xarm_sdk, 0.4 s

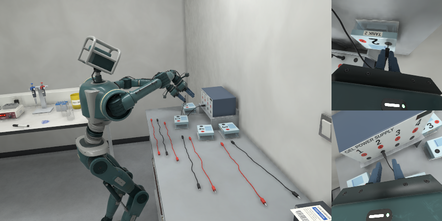R 658 -84 196, 55 -42 -72, -59 -81 1, 30. L 723 134 92, 57 -43 -70, 61 79 0, 11. Base. Camera -402 -1605 765, 45 82 -34, 86 -50 -6
right.set_servo_cartesian([657.5, -84.3, 195.7, 179.3, -43.9, -35.9])
right.set_gripper_position(230)
left.set_servo_cartesian([722.6, 133.8, 92.0, 179.9, 45.7, 142.5])
left.set_gripper_position(83)
base.move(0.0, 0.0, 0.0)

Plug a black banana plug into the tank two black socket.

right.set_servo_cartesian([657.8, -84.3, 195.4, 179.3, -43.9, -35.9])
left.set_servo_cartesian([722.3, 133.9, 83.4, 179.8, 45.8, 142.5])
left.set_gripper_position(3)
